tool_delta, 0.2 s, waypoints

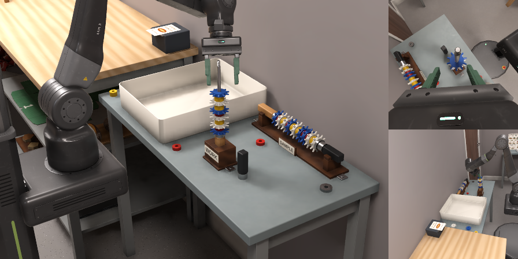R 55 730 1591, 1 87 -49, -100 0 -1, 66. Base. Camera 979, -2 49 87, 100 4 0

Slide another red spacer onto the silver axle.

R451464494517509472478 B500500500
